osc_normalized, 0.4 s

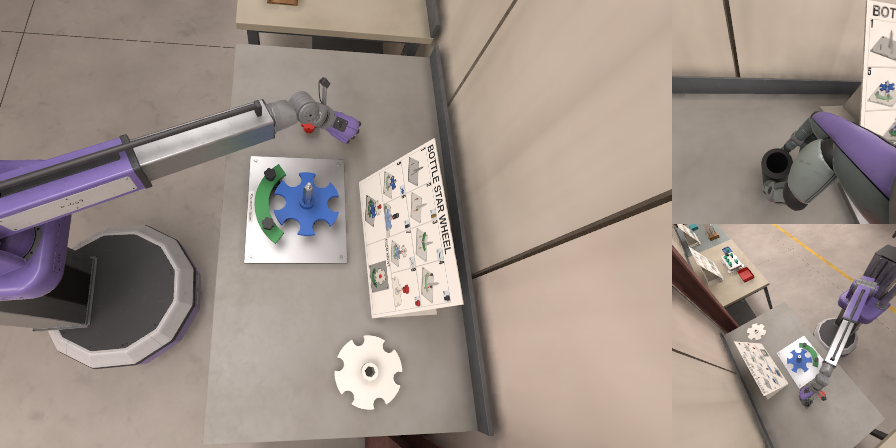R 930 353 58, 27 47 -84, 87 -50 1, 20, tips 15 14 122, 16 65 123, 7 33 79, -8 29 72, -16 31 62. Base. Camera 702 -308 1054, 14 31 -94, 99 -9 12

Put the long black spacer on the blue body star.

[-0.024, -0.042, 0.192, 0.000, 0.000, 0.000, 0.91, 0.000, 0.000, 0.000, 0.000, 0.000, 0.000, 0.003, -0.009, -0.030, 0.001, -0.008, -0.027, -0.003, 0.000, -0.018, 0.000, 0.000, 0.000]
